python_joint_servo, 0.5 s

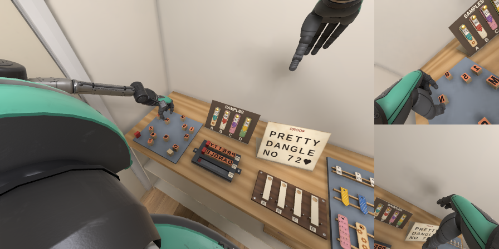R joints 110 11 -85 77 -109 86 -115, 553 52 1225, 0 0 -100, 100 0 0, 96, tips 15 -12 123, 21 106 124, 4 106 125, -13 107 122, -28 104 102. L joints 31 90 -59 102 62 -25 32, 437 459 879, 1 -1 -100, -100 -2 -1, 24, tips 15 -19 124, 15 -74 126, 6 -43 74, -10 -40 66, -21 -39 60. Torso joints 335. Base. Head 37 46. Camera 83 49 1390, 52 42 -74, 60 -80 -3
right.servo_j([1.920, 0.196, -1.492, 1.340, -1.896, 1.504, -2.000])
right.gripper.move(0.096)
right.move_thumb(0.015, -0.012, 0.123)
right.move_index(0.021, 0.106, 0.124)
right.move_middle(0.004, 0.106, 0.125)
right.move_ring(-0.013, 0.107, 0.122)
right.move_little(-0.028, 0.104, 0.102)
left.servo_j([0.541, 1.563, -1.033, 1.775, 1.074, -0.438, 0.554])
left.gripper.move(0.024)
left.move_thumb(0.015, -0.019, 0.124)
left.move_index(0.015, -0.074, 0.126)
left.move_middle(0.006, -0.043, 0.074)
left.move_ring(-0.010, -0.040, 0.066)
left.move_little(-0.021, -0.039, 0.060)
torso.move(0.335)
base.move(0.000, 0.000, 0.000)
head.move(0.649, 0.801)

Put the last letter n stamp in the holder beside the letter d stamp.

left.servo_j([0.531, 1.528, -1.040, 1.702, 1.135, -0.405, 0.460])
